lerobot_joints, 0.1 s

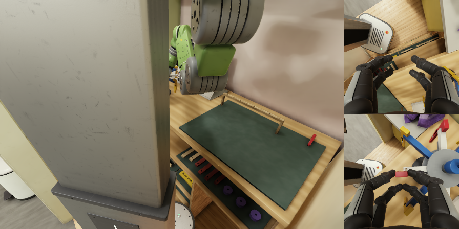R joints -18 23 23 73 147 148 140, 534 59 160, -8 41 -91, 99 16 -1, 23, tips 18 -19 146, 18 20 146, -18 9 146, -18 -4 147. L joints -3 -58 84 92 115 157 -39, 338 171 157, 2 -5 -100, 91 41 0, 39, tips 18 27 147, 18 -27 146, -18 -27 147, -18 27 146. Torso joints 755. Base. Camera -315 -180 558, 79 17 -60, 21 -98 0
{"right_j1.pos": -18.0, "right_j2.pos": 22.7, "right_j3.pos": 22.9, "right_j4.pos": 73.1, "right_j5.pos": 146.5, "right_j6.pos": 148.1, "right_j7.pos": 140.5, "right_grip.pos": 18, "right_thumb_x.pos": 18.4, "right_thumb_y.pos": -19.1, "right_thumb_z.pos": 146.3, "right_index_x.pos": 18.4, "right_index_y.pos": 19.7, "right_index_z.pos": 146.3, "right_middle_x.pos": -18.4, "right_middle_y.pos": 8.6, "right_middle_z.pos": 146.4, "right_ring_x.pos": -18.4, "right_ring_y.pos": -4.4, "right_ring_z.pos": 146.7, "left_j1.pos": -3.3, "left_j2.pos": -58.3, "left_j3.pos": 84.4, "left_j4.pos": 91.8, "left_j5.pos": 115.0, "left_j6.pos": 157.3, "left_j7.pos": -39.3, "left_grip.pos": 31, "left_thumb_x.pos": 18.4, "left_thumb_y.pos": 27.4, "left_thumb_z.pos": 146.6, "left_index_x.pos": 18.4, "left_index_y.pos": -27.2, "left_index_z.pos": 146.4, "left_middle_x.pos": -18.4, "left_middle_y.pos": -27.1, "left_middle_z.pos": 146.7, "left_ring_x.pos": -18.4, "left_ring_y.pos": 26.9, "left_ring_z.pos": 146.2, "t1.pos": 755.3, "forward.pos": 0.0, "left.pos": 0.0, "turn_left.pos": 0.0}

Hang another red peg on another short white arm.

{"right_j1.pos": -19.0, "right_j2.pos": 24.5, "right_j3.pos": 21.8, "right_j4.pos": 73.2, "right_j5.pos": 143.2, "right_j6.pos": 150.4, "right_j7.pos": 139.3, "right_grip.pos": 6, "right_thumb_x.pos": 18.4, "right_thumb_y.pos": -17.2, "right_thumb_z.pos": 145.8, "right_index_x.pos": 18.4, "right_index_y.pos": 17.2, "right_index_z.pos": 145.6, "right_middle_x.pos": -18.4, "right_middle_y.pos": 5.3, "right_middle_z.pos": 145.1, "right_ring_x.pos": -18.4, "right_ring_y.pos": -0.2, "right_ring_z.pos": 145.0, "left_j1.pos": -3.3, "left_j2.pos": -59.6, "left_j3.pos": 86.9, "left_j4.pos": 91.0, "left_j5.pos": 114.1, "left_j6.pos": 158.3, "left_j7.pos": -40.2, "left_grip.pos": 31, "left_thumb_x.pos": 18.4, "left_thumb_y.pos": 28.3, "left_thumb_z.pos": 146.0, "left_index_x.pos": 18.4, "left_index_y.pos": -27.3, "left_index_z.pos": 146.4, "left_middle_x.pos": -18.4, "left_middle_y.pos": -27.5, "left_middle_z.pos": 146.6, "left_ring_x.pos": -18.4, "left_ring_y.pos": 27.2, "left_ring_z.pos": 146.3, "t1.pos": 748.2, "forward.pos": -0.1, "left.pos": -0.1, "turn_left.pos": 0.0}
